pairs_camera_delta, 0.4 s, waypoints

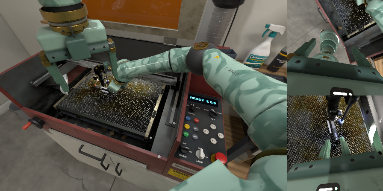R -165 -42 702, -43 28 86, 40 -79 46, 29. L -131 -42 318, 0 69 73, 90 -32 30, 110. Camera 1395, 0 -68 -73

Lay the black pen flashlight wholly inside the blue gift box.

R: position x=-20 y=+8 z=+37 rotation rx=-0.2 ry=-0.5 rz=-0.7 | L: position x=+0 y=+0 z=+0
